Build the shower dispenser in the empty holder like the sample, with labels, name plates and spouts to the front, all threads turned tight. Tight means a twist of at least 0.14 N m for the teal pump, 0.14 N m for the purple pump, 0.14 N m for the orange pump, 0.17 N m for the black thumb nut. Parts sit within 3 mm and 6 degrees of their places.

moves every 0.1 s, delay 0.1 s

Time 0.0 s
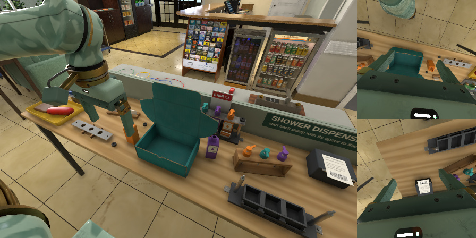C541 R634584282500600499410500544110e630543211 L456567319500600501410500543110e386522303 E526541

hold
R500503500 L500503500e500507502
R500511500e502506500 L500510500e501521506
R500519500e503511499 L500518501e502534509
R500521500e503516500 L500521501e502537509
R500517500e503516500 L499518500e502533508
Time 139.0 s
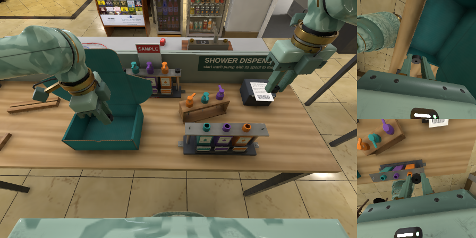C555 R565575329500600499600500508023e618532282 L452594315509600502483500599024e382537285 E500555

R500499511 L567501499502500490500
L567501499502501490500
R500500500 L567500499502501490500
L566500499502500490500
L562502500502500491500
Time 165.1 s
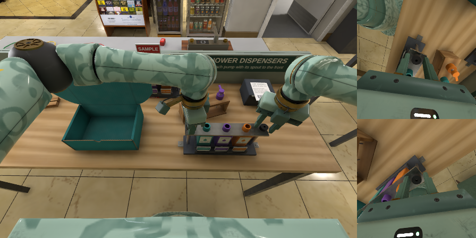C555 R569607313500600500597500476035e626550268 L508606315500600500461500592035e436541308 E500555

R500500500501455499500 L499500500500454500500
R499500500500478500500 L500499500500477500500
R500500499500494500465 L500499499500495500465
R500499499
hold
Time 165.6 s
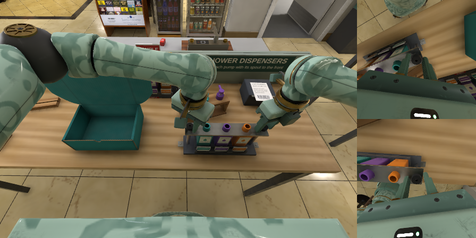C555 R569607313500600500596500528024e626551268 L508606315500600501420500560023e437538308 E500555

R500499500
R500499500500513500500 L499500499499513500500
R500499500500536500500 L500500499500536500500
R500499500500553501500 L500500499500552500500
R500499500500558501500 L500500499500558500500
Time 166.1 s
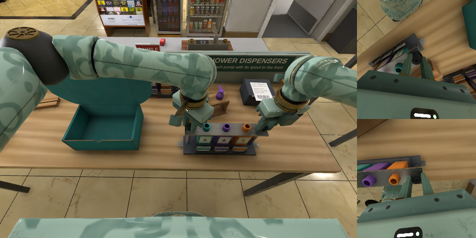C555 R569607313500600500600500494024e626550268 L508606315500600501445500583023e436541308 E500555

R500499500500559501500 L500500499500559500500
R500499500500559501500 L499500499500559500500e498520498
R500499500500559501500 L499500499500559500500
R500499500500558501500 L500500499500559500500
R500499500500558501500 L500500499500559500500
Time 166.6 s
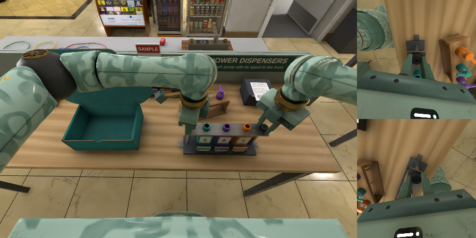C555 R569607313500600500541500409024e626548269 L508606315500600500547500588023e436550307 E500555

R500499500500559501500 L500500499500559500500e500519496
R500499500500559501500 L500500499500558500500
R500499500500558500500 L500500499500558500500
R500499500500558500500 L500499499500558500500
R500499500500558501500e500492501 L500499499500558500500e502519494
